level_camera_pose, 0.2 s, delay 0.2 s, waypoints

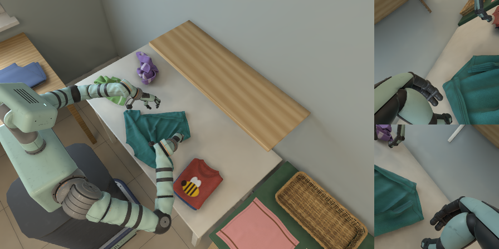R -46 1159 585, 3 99 14, 56 -14 82, 24, tips 13 21 104, 18 58 105, 4 58 106. L -178 1157 802, 15 99 -2, -97 14 -18, 24, tips 13 -21 104, 17 -58 105, 4 -58 105. Base. Camera 1276, 0 86 51, 100 0 0
R489790396503599514556486582024t500500500i500500500m500500500 L455789451515599498403514482024t500500500i500500500m500500500 B500500500

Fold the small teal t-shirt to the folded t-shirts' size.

R488790396i500501500 L455789450515599498403514481024i500499500 B506500500
